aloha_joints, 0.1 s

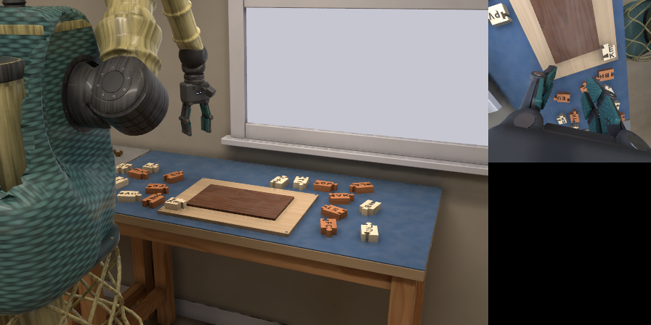R joints 144 -14 4 112 17 -32 -52, 680 -101 230, 0 0 -100, -75 66 0, 55. Torso joints 716. Base. Camera -841 -752 678, 90 29 -33, 30 -95 -1
[2.512, -0.242, 0.064, 1.953, 0.293, -0.557, -0.909, 0.49, 0.716, 0.000, 0.000, 0.000]

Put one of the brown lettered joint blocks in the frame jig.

[2.459, -0.249, 0.143, 1.876, 0.195, -0.551, -0.856, 0.49, 0.716, 0.000, 0.000, 0.000]
